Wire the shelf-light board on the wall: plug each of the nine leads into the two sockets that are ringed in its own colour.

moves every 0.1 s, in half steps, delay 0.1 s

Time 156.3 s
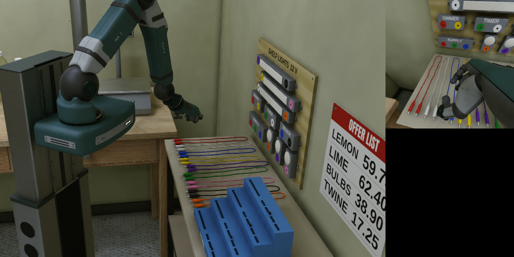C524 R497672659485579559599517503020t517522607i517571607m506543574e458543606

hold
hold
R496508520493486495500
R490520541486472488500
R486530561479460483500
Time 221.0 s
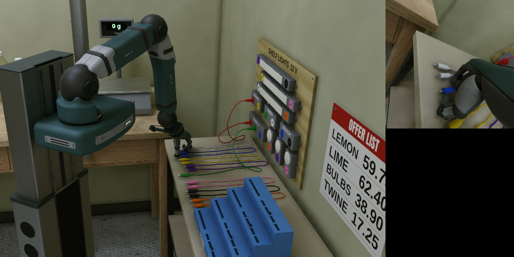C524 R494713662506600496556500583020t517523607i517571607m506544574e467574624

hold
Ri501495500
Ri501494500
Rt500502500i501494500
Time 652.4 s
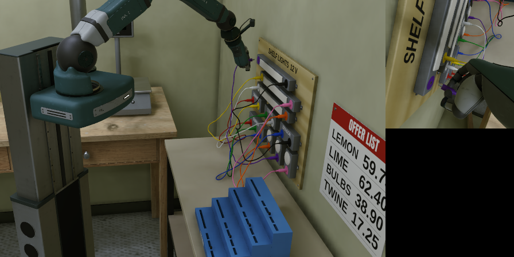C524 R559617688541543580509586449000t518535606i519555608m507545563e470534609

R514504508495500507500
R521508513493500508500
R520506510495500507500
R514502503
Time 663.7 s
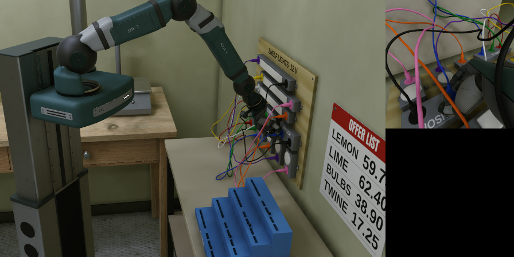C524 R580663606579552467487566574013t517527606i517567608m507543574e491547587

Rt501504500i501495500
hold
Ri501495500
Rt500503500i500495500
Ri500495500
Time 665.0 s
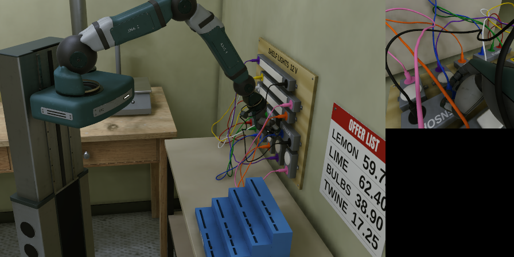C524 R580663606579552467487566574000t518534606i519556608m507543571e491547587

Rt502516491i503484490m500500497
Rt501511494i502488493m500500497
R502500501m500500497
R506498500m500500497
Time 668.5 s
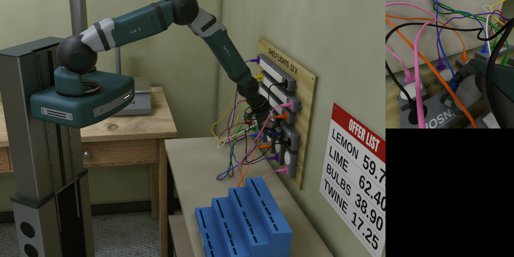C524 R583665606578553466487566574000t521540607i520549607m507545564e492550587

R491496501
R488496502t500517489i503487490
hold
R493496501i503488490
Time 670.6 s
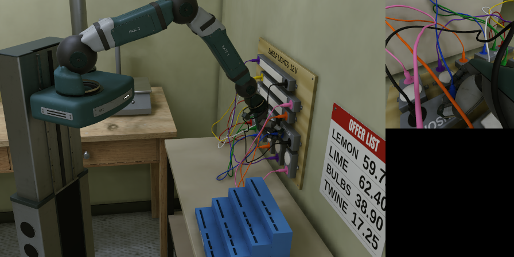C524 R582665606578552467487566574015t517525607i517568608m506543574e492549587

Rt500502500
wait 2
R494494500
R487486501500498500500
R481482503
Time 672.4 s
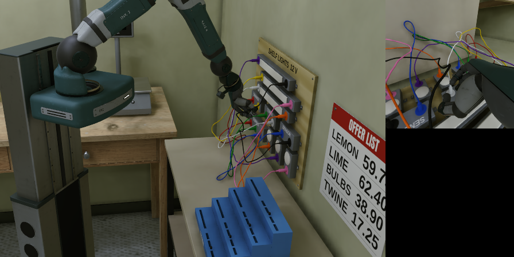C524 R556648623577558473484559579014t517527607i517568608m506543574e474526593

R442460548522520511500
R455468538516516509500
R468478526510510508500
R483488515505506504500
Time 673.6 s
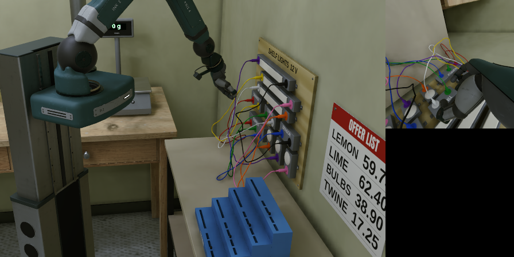C524 R538634633567569473494542590036t515512614i515583616m506543574e461515592

R423430514514506503500t499497502
R420428515514504502500
R426432513514504503500t501499501
R435440512511504504500
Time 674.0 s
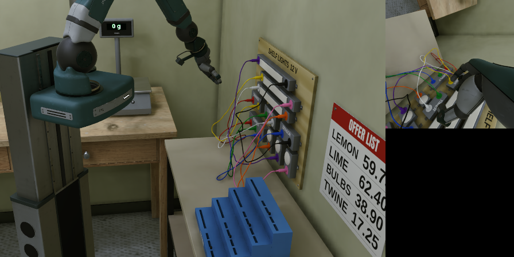C524 R522620636565572477496533594039t514509616i515584617m506543574e445504585

R451456508509502504500
R469472507
R486488503
R495496502
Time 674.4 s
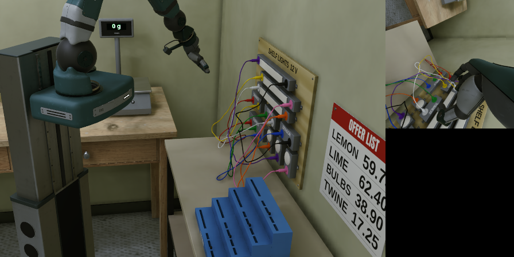C524 R514613637564574480497529596040t515509616i515584617m506543574e438501581

hold
hold
hold
hold
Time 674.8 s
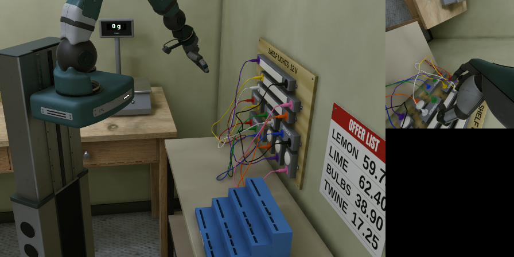C524 R514613637564574480496529596040t515509616i515584617m506543574e438501581

hold
hold
hold
hold
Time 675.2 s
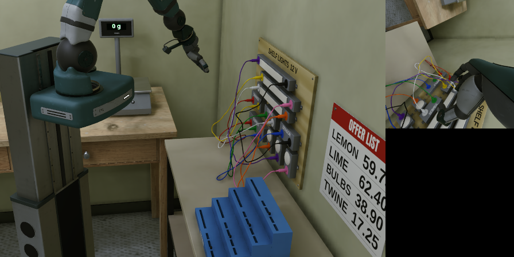C524 R514613637564574480496529596040t515509616i515584617m506543574e438501581

done
